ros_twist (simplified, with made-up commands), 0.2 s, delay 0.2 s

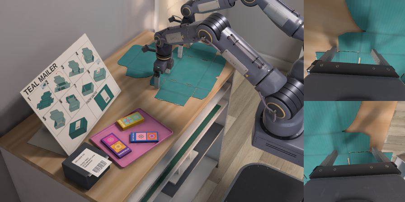R 666 -192 17, 4 6 -100, 15 -99 -5, 110. L 629 73 18, 6 -4 -100, 15 -99 5, 110. Base. Camera -83 1233 1040, 42 -63 -65, -83 -55 0

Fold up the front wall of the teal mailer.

right_twist: {linear: {x: -0.136, y: -0.040, z: 0.000}, angular: {x: 0.00, y: 0.00, z: -0.22}}
right_gripper: {position: 0.110}
left_twist: {linear: {x: -0.074, y: -0.042, z: 0.003}, angular: {x: 0.01, y: 0.00, z: -0.26}}
left_gripper: {position: 0.110}
cmd_vel: {linear: {x: 0.000, y: 0.000}, angular: {z: 0.00}}
